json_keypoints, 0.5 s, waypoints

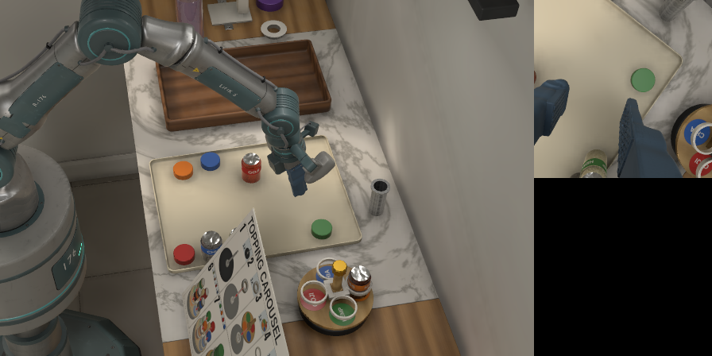R 625 202 141, 17 11 -98, 70 -72 4, 57. Base. Camera 806 -996 1589, -13 63 -76, 97 23 3
{"arm": {"points": [604.5, 189.0, 258.3, 598.4, 229.6, 139.2, 651.9, 174.7, 142.4]}, "base": [0.0, 0.0, 0.000]}

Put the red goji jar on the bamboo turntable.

{"arm": {"points": [538.7, 282.9, 230.7, 513.4, 309.3, 110.1, 573.5, 261.6, 111.5]}, "base": [0.2, 0.1, 0.000]}
